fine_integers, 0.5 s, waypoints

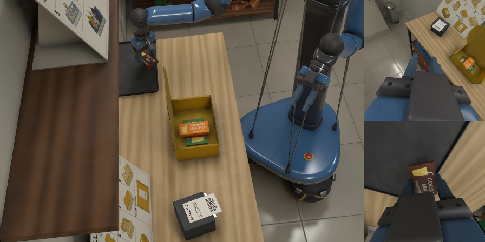R 470 -508 67, 1 0 -100, -98 20 -1, 57. L 492 238 286, 81 2 -59, 1 -100 -2, 35. Base. Camera 1500 701 1580, -44 -44 -78, -64 77 -8
47046,-50775,6727,-19886,24261,-125,5716,49185,23800,28603,-27789,-60,-14209,3504,0,0,0

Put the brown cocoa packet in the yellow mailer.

46599,-32358,12181,-24004,19695,-1052,5348,49175,23859,28591,-27798,-61,-14214,3504,-10,-2,0
